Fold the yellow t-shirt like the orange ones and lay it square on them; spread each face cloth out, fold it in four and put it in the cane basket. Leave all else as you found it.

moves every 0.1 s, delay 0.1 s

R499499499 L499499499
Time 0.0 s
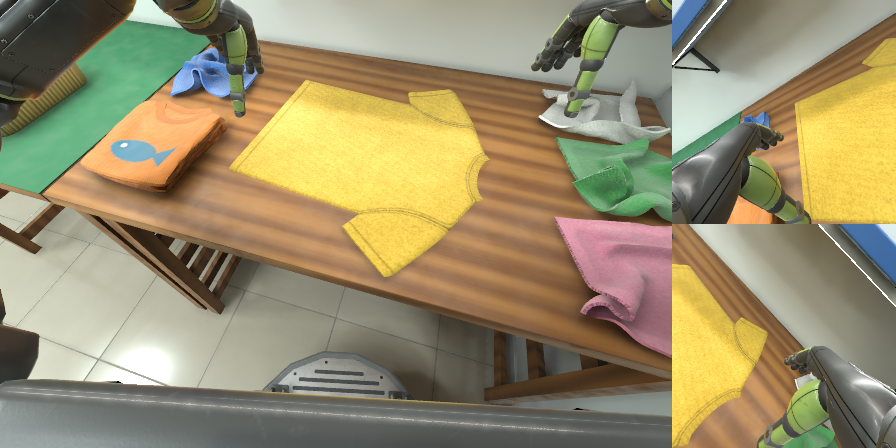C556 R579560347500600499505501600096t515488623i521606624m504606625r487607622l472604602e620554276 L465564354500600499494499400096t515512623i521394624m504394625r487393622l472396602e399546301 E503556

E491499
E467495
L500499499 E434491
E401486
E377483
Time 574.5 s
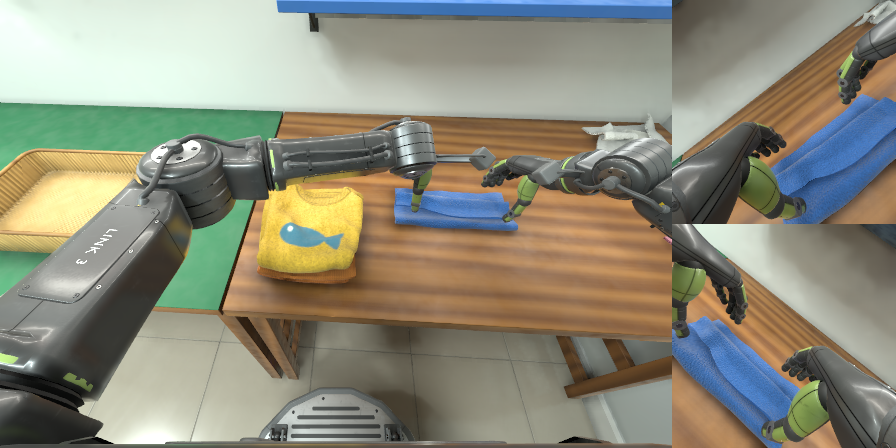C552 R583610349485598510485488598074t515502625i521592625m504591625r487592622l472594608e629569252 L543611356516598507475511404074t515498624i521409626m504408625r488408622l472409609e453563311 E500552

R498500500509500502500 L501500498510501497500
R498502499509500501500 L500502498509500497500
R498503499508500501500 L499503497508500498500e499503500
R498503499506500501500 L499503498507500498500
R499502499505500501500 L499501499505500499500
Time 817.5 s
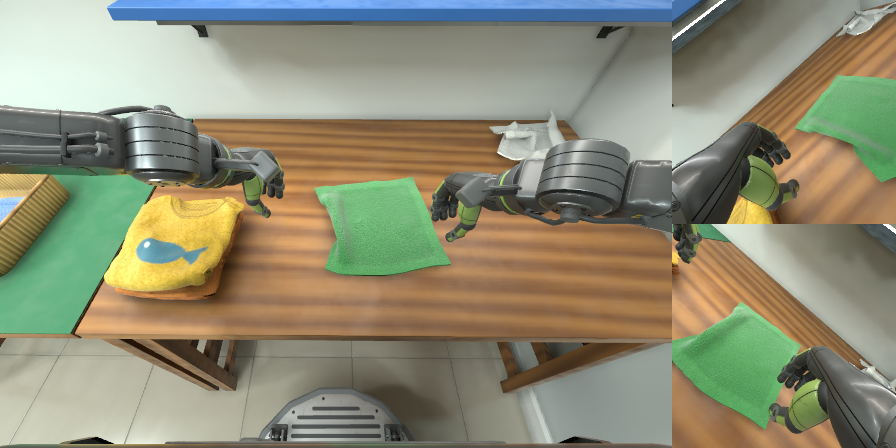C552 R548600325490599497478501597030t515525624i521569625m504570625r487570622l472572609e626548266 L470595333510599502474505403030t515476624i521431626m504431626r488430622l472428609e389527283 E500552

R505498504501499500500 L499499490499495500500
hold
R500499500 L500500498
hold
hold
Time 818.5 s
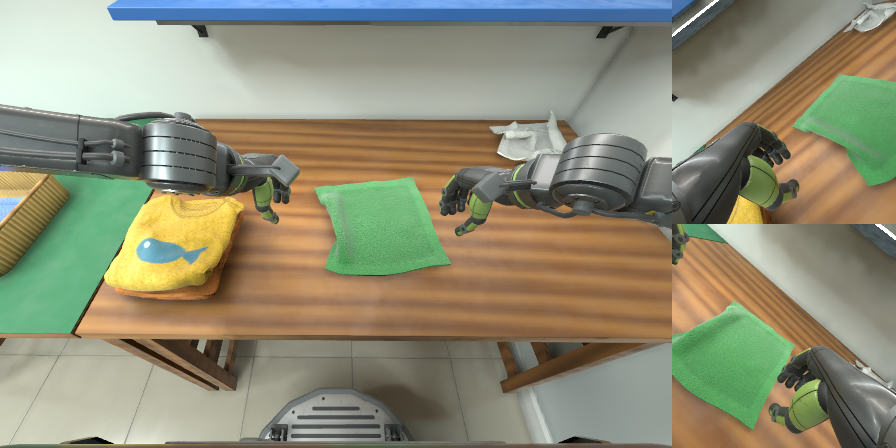C552 R552599327489599499478499598030t515525624i521569625m504570625r487570622l472572609e628548262 L475595332510599502478504402030t515476624i521431626m504431626r488430622l472428609e393526287 E500552

R510495503502505500500 L524505512501506501500e523498517
R511495502502505501500 L524506511501506500500
R511495502502505500500 L524506511500506500500
R511495502502505500500 L523506510500505500500
R511495503501506500500 L523508510501505500500
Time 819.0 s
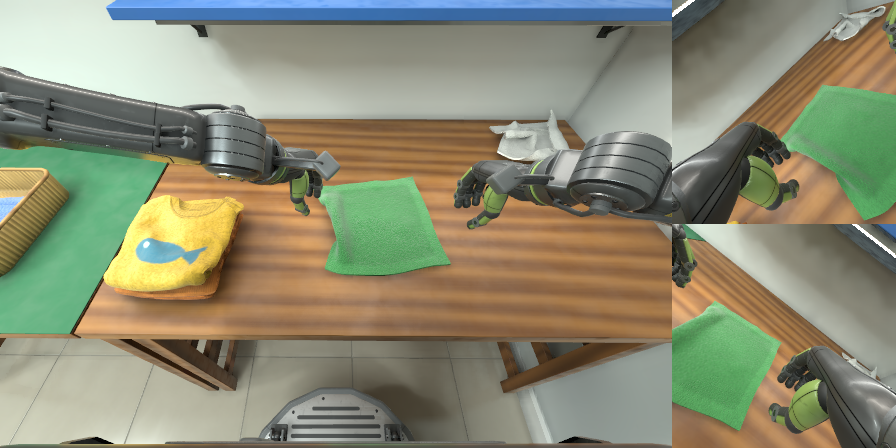C552 R558597329489599504487495599030t515525624i521569625m504570625r487570622l472572609e629549258 L489599338509600500467503406030t515476624i521431626m504431626r488430622l472428609e405527297 E500552

R512495503501506500500 L523509509501505500500
R512495503501506500500 L522509509500505500500e523504512
R512495502501506500500 L521509508500504500500
R512495502500506500500 L521510507501504501500
R513496502500507500500 L521511507501504501500
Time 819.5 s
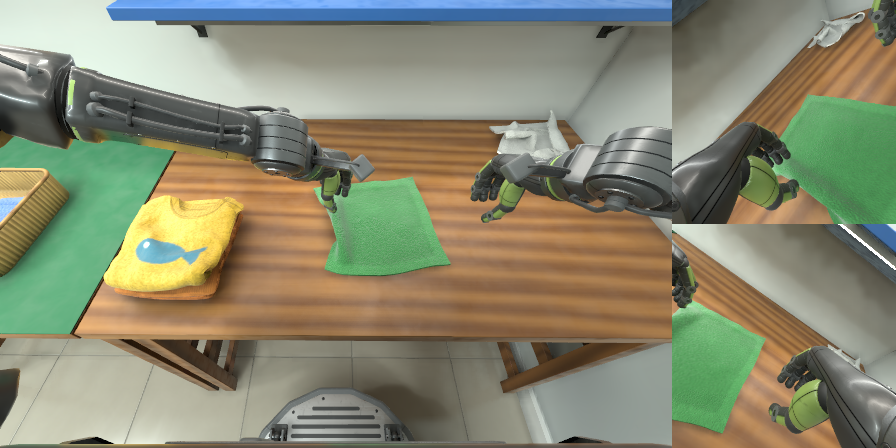C552 R565595331489599507498493600030t515525624i521569625m504570625r487570622l472572609e630549254 L502604344508600499459503409030t515476624i521431626m504431626r488430622l472428609e417530303 E500552

R514496503500507500500 L521512507500503501500
R515496503500508499500 L520514507499503500500
R515495502500508499500 L520516506499503501500
R513495501500507500500 L517515505500503501500e521508506
R512496501500506500500 L515514504500502501500
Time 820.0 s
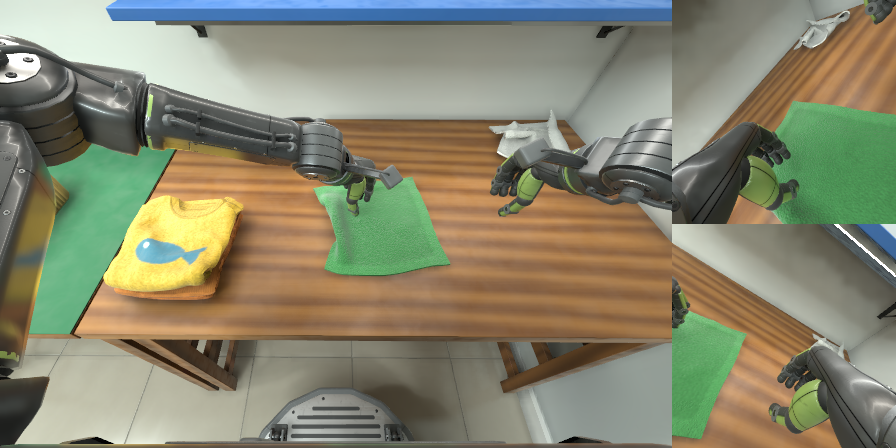C552 R573593333490599508512493599030t515525624i521569625m504570625r487570622l472572609e631549252 L513612348506600498453501412030t515476624i521431626m504431626r488430622l472428609e429536309 E500552

R509497501500505500500 L511510503500501500500
R506498501500504500500 L507507501500501500500
R503498500 L503502500
L500500499
hold
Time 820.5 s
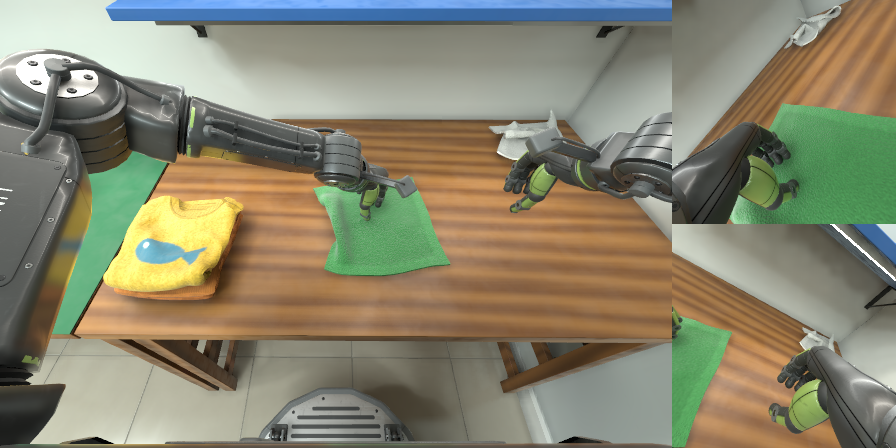C552 R578592334491599508521494598030t515525624i521569625m504570625r487570622l472572609e631549250 L519618349505600497450500413030t515476624i521431626m504431626r488430622l472428609e435539310 E500552

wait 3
R498499499
hold
R498498499
hold
hold
